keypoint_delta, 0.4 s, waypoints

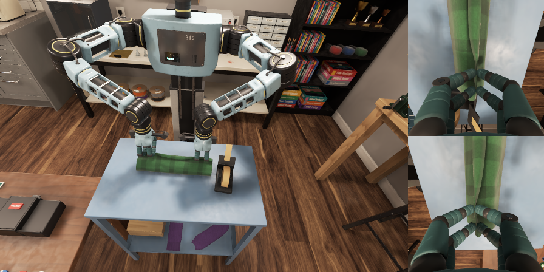R -193 622 480, 0 100 0, -4 0 -100, 0, tips 19 -9 129, 19 5 128, -19 8 128, -19 -7 128. L 28 622 468, 0 100 0, 5 0 100, 0, tips 18 9 129, 19 -7 129, -19 -8 129, -19 8 129. Base. Camera 696, 4 73 69, 100 -6 0

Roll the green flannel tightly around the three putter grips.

R500507502500500501501500501t500526484i500463469m500463470r500536471 L500507502500499502499499502t500475484i500537469m500538469r500463470 B500500500
